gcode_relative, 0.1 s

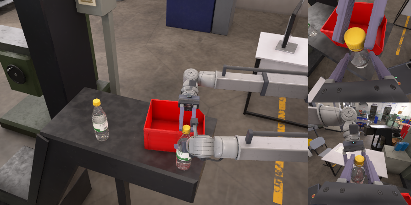R 773 -370 217, 50 80 -33, 85 -53 0, 31. L 771 -371 124, -15 -68 -72, -98 22 0, 64. Camera 1179 262 936, -31 -72 -63, -92 40 0

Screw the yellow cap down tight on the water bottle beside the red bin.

T1 G91 G1 X-0.3 Y0.0 Z0.0 A0.1 B0.1 C-3.9 S26.2
T2 G91 G1 X-0.4 Y-0.3 Z0.0 A0.0 B0.0 C4.3 S53.7
